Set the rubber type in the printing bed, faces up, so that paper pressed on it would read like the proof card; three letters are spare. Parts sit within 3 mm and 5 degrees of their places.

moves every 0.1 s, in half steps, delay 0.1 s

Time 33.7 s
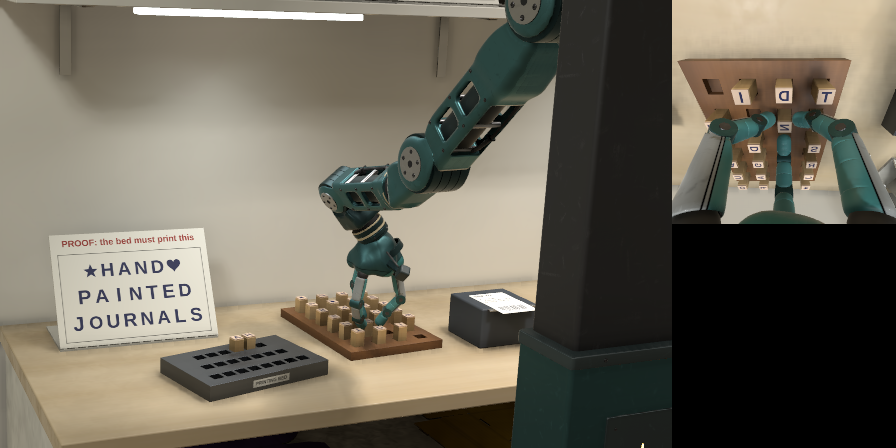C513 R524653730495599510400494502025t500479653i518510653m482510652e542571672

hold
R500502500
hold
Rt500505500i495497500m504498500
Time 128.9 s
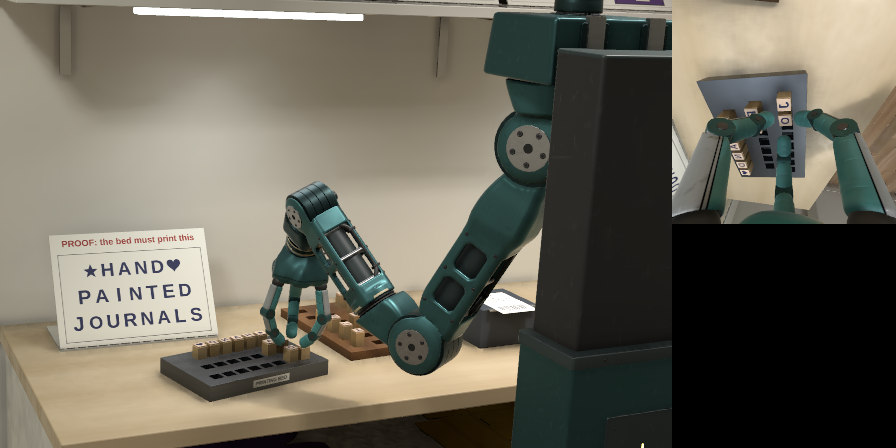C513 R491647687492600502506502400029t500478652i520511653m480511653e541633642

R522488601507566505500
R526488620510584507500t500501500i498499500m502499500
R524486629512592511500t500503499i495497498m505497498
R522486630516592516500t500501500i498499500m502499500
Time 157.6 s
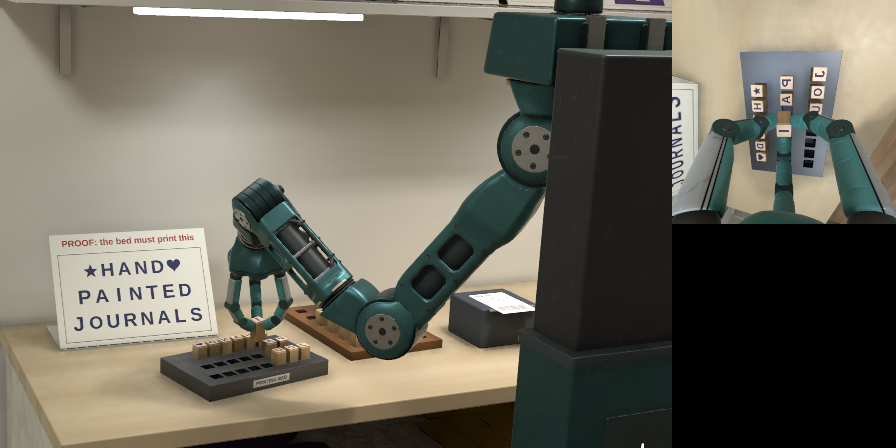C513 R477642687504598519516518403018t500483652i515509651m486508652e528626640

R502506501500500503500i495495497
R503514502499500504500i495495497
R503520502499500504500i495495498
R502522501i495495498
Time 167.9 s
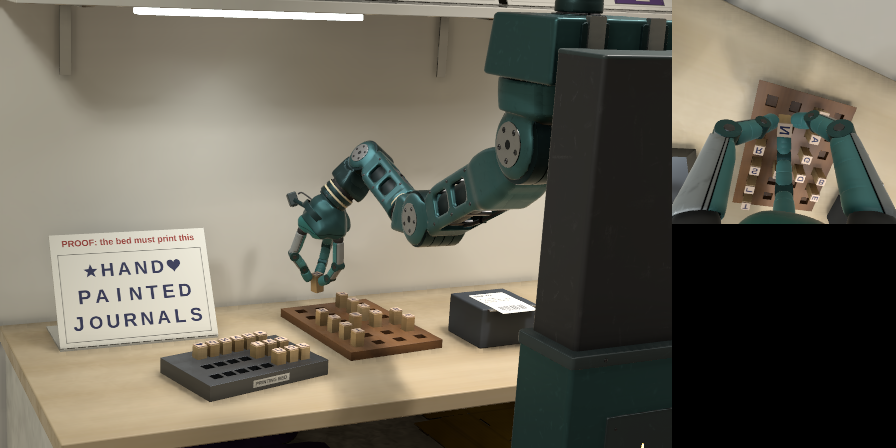C513 R500642760491597522596503527017t500484652i516509652m486508652e545597692

R447492453523406474500
R435492474534408480500
R428492491541410480500
R432494499544412479500
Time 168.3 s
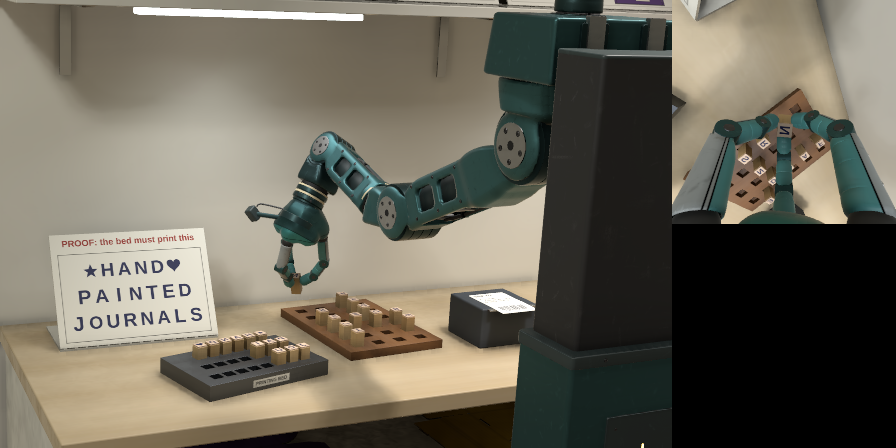C513 R488640749491594534549475584017t500484652i516509652m486508652e535594688

R440494502544414475500
R451496500545414470500
R461494497541414465500
R471496492536414459500
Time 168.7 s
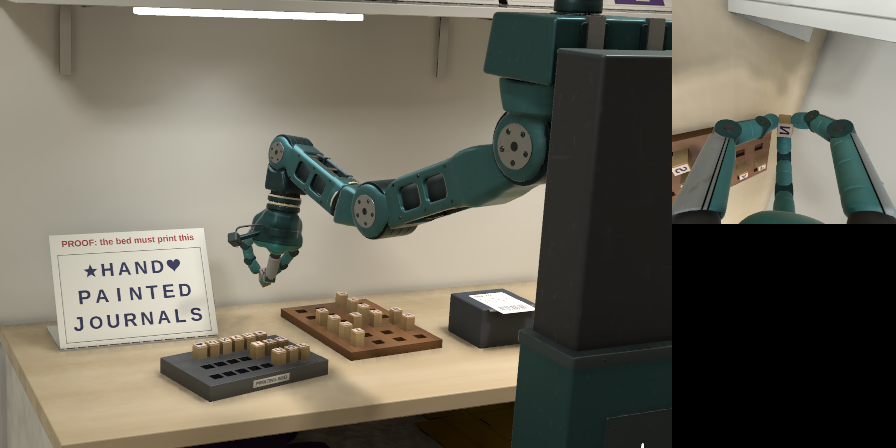C513 R475639749478582553485444581017t500484652i516509652m486508652e525593683

R482498487530416453500
R489500480527418448500i492495496m507497497
R498498474520420440500
R506498467516424435500
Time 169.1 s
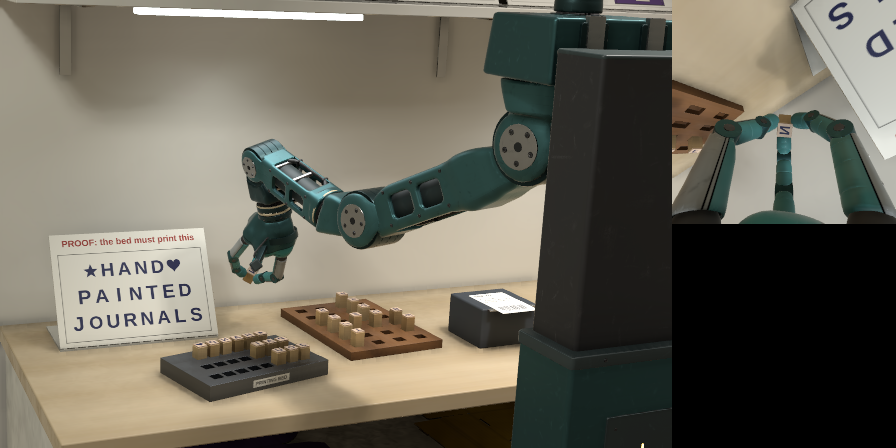C513 R470638747470578555426445539017t500484652i516509652m486508652e520596676

R513500458509426431500
R517500448503428429500
R519498435495430426500
R518500422488432426500
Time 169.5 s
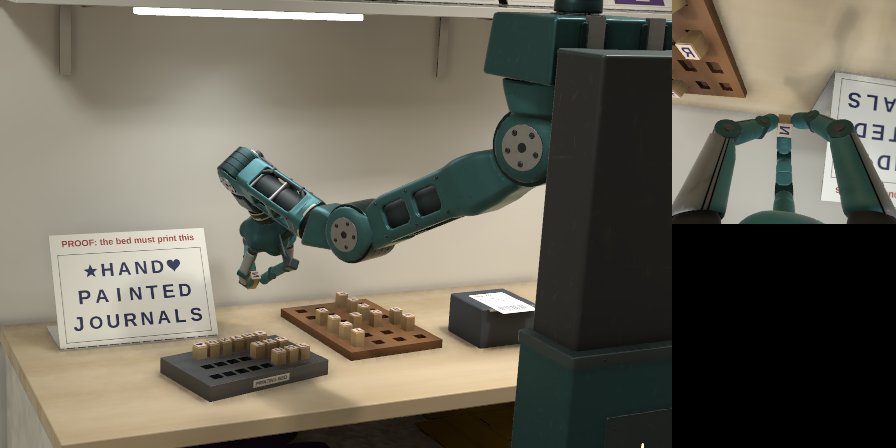C513 R473638738482587547402487486017t500484652i516509652m486508652e516600668

R515500405480430430500
R510504392474428433500i492495496m507498497
R502506385467426438500
R494508386463424448500i492495496m507498497
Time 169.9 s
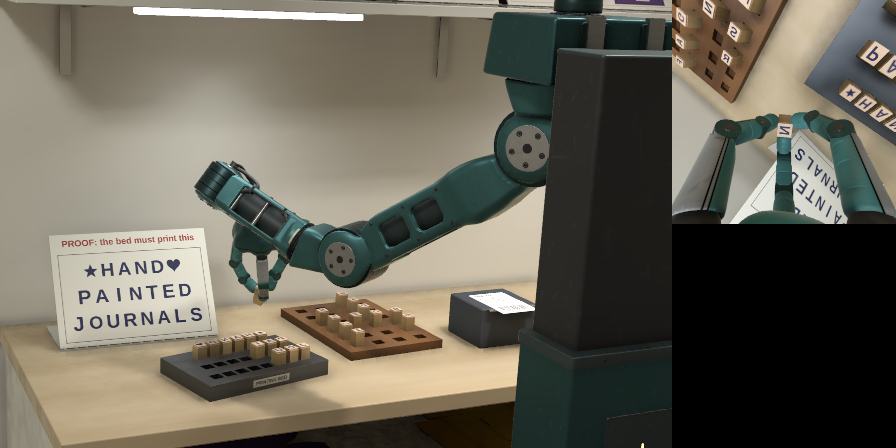C513 R476639718509594532428528437017t500484652i516509652m486508652e514607657

R485508392460418455500i492495496m507498497
R481506401460416463500t500504498i493495497m505498498
R480502420465426470500t500505498i492495497m506498498
R482504439472438478500i492494496m507498497
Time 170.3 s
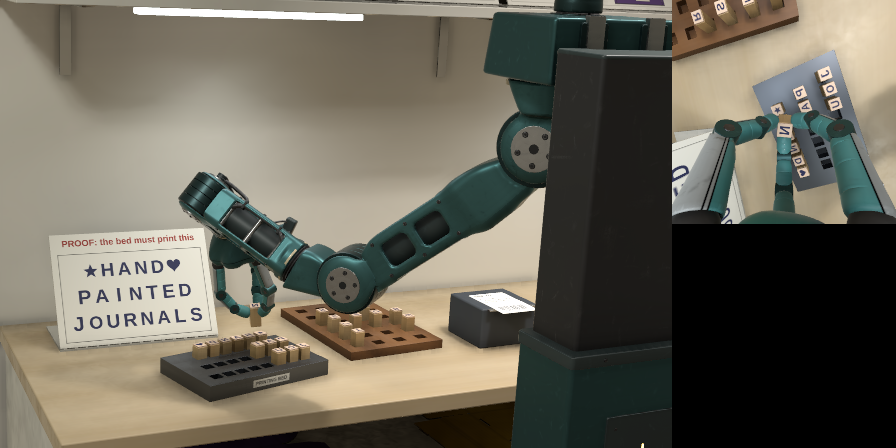C513 R474640695527595517486522403017t500484652i516509652m486508652e514612646

R487506459480458486500i493495497m506498498
R493510478489476495500t500504498i494496497m505499498
R497512491494490498500t500503499i494496497m504499499
R500510497i494496497m504499499
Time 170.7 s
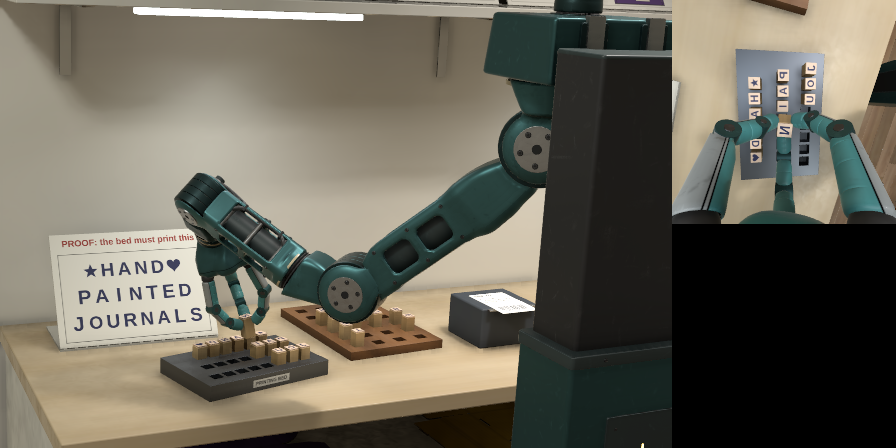C513 R472641685533593513521507402018t500484652i516509652m486508652e514614642

R500506500i494496497m504499498
Ri494496497m504499498
Ri494496497m504499498
Ri494496497m504499498
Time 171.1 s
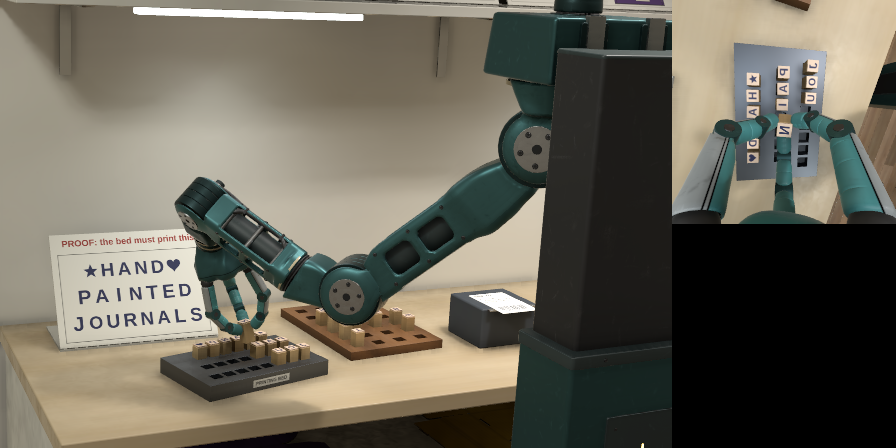C513 R471643685533593513522505403018t500484652i516509652m485508652e514615642

Ri494496497m504499498
Rt500504498i494496497m504499498
Ri494496497m504499499
Ri494496497m504499499
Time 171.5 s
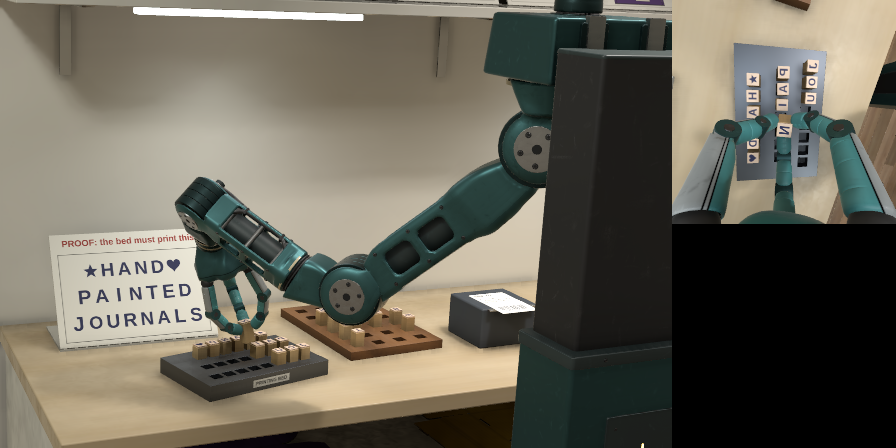C513 R471643685533593513522505403018t500484652i516509652m485508652e514615642

R500502500i494496497m504499498
R500506500500494503500i494496497m504499498
R502514501499490504500i494496497m504499498
R502520501498492503500i494495497m504499499
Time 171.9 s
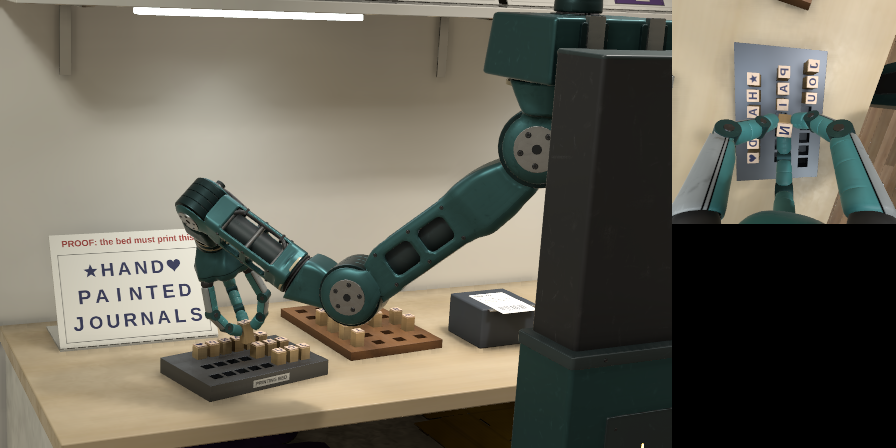C513 R471643685533594513522506403018t500484652i516509652m485508652e515615641

R502524501499496502500i494495497m504499499
R500522500i494495497m504499499
R498518499i494495497m504499498
R498512499i494495497m504499498
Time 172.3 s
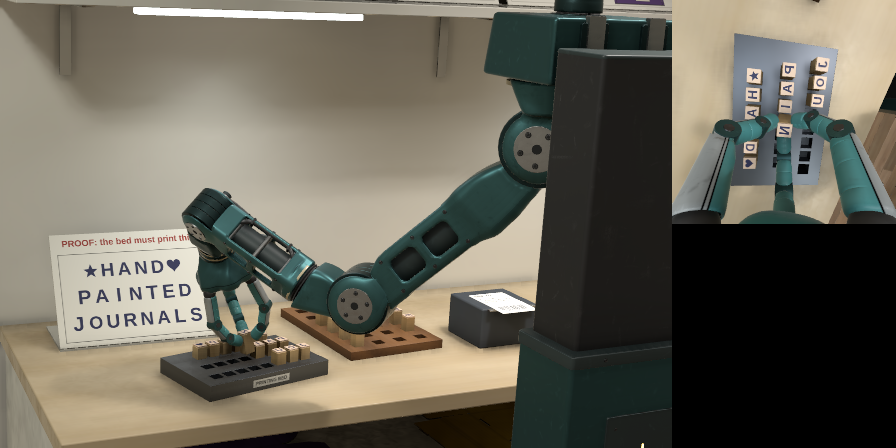C513 R472647685530594514527505404018t500484652i516509652m485508652e517618641

R497508500i494495497m504499498
R494506501i494495497m504499499
R494504501i494495497m504499499
R498504499499500504500i494495497m504499499
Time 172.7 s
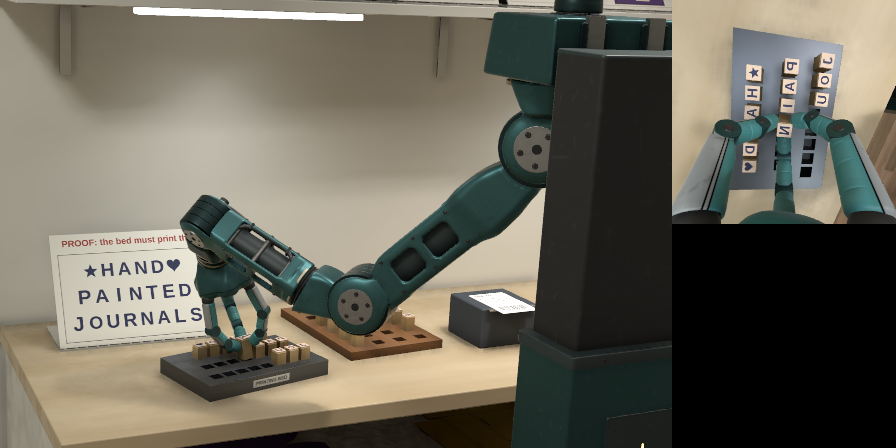C513 R471650685530594514527505404018t500484652i516509652m485508652e517618641

R503506500500500507500i494495497m504499498
R504504501501500506500i494495497m504499498
Ri494495497m504499498
Ri494495497m504499498
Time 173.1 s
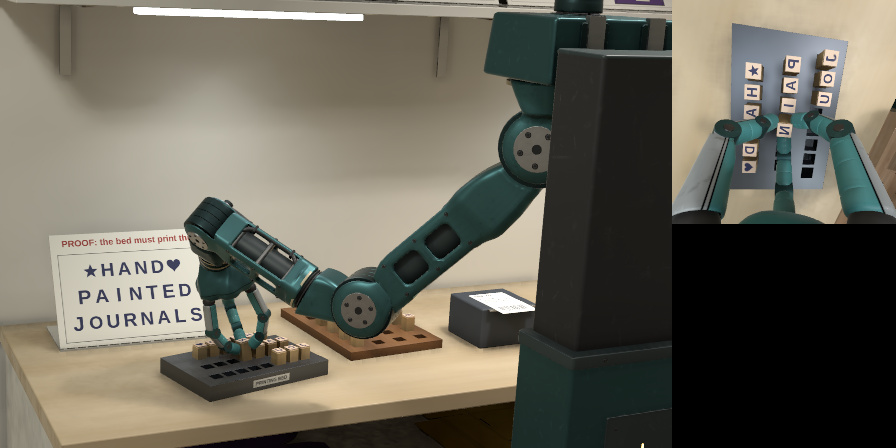C513 R471651685527595514527506404018t500484652i516509652m485508652e519619641

Ri494495497m504499499
R500502500i494495497m504499499
R504504501501500508500i494495497m504499499
R507508500503500517500i494495497m504499498
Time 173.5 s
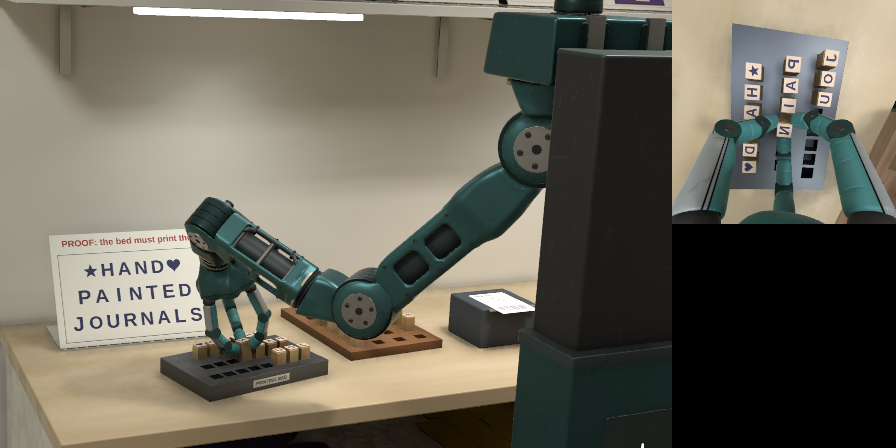C513 R471651685526595514527507404018t500484652i516509652m485508652e519619640

R508510499502500518500i494495497m504499498
R507510500501500516500t500503499i495496498m503499499
R504508501500500510500t500501500i498499500m501500500
Rt500499500i501500500m499500500
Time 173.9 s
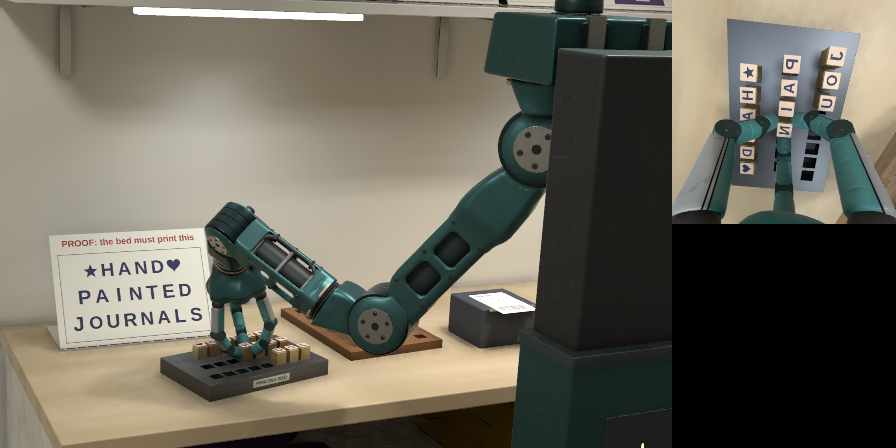C513 R472653685515598515525511404018t500484652i516509652m485509652e525624639

R500502500t500499500i501501500m499501500
Rt500498499i502501499m498501500
Rt500497500i502501500m497502500
Rt500497500i502501500
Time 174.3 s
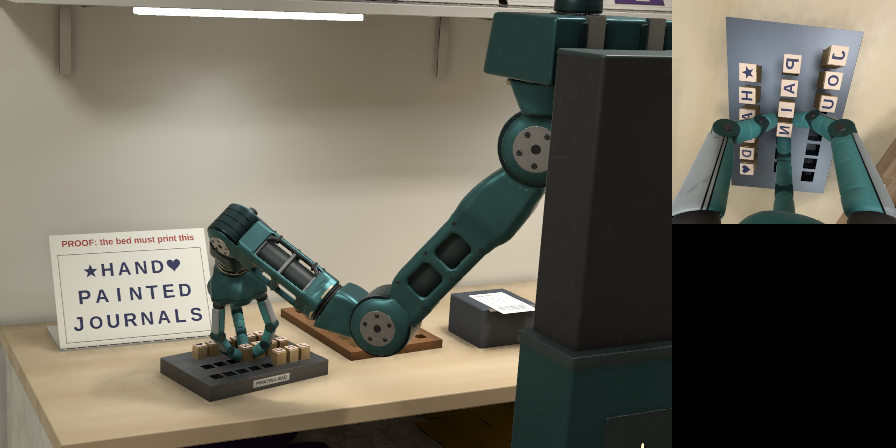C513 R472654685514598515525511404022t500482652i518510652m484509652e526625639

Rt500497500m497502500
hold
Rt500498500
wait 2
R500494500
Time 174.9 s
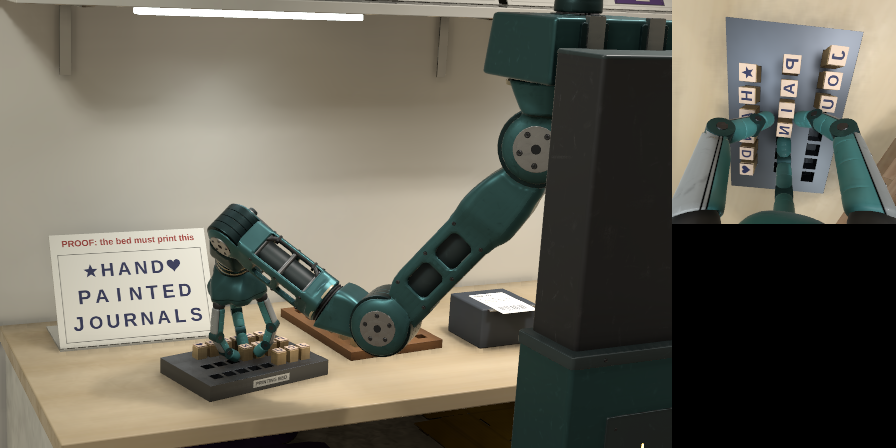C513 R472654685514598515525511404028t500478652i519511652m480511652e526625639

R500484500
R500474500
R502466504500502500500
R510460521502512504500
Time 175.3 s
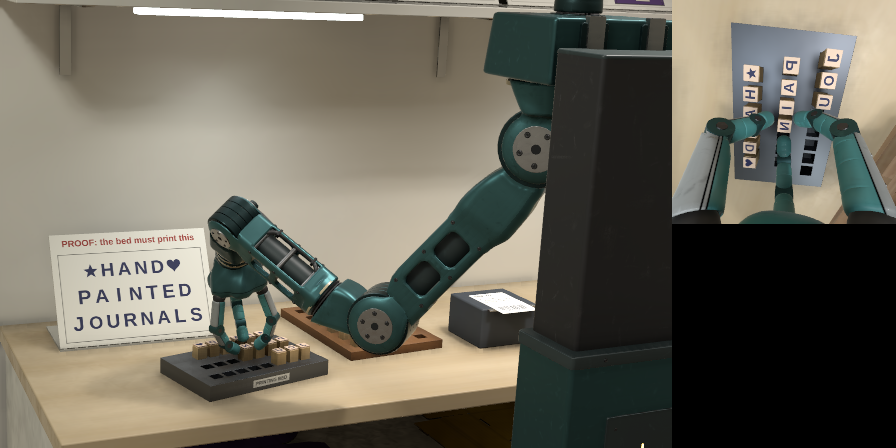C513 R472650685514598515525511404029t500477652i519511652m480511652e525624639

R520460545501526508500
R535470576502542511500
R545478600501556516500t500502500i499499500m502499500
R551486609501562516500i496498499m503498499
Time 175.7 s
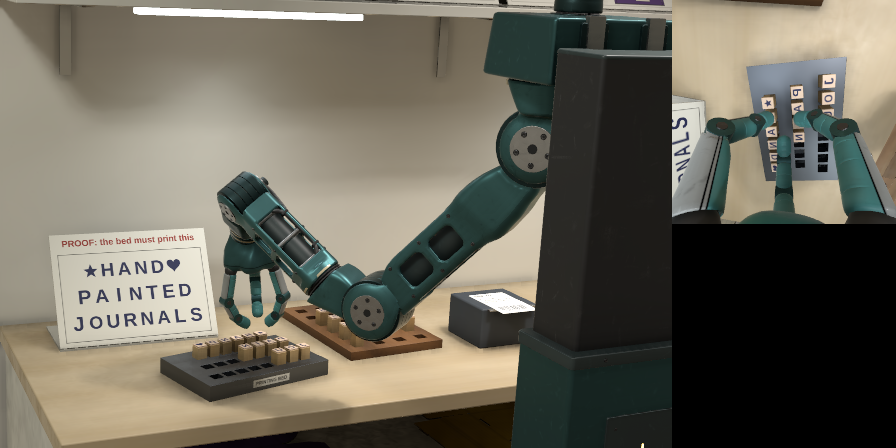C513 R477642697510598514502514401029t500477652i519511652m480511652e523621645

R555488614501566516500i499499500m501499500
R555492614500566514500t500502499i497498499m503498499
R556496612498566513500t500500501i501500500m500500501
R555502609496566512500
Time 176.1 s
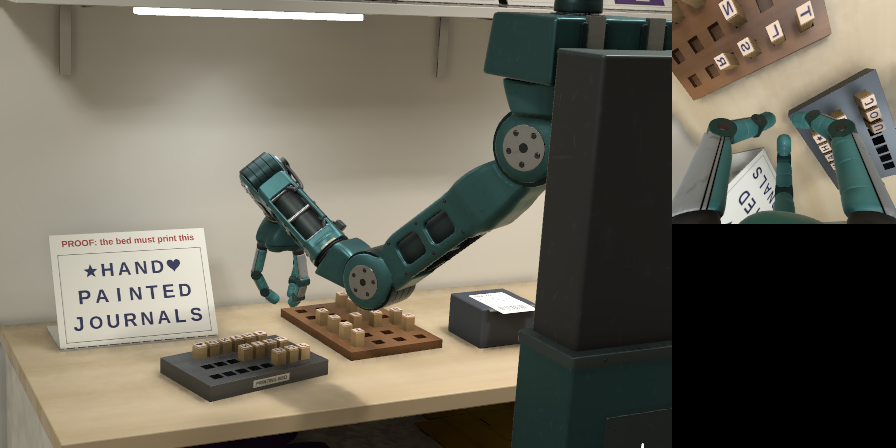C513 R488640720505599510454511412023t500480652i517510652m483510652e524615660

R556506605495566511500t500499501
R553510585491562509500
R544514560491552506500
R530518531494534501500
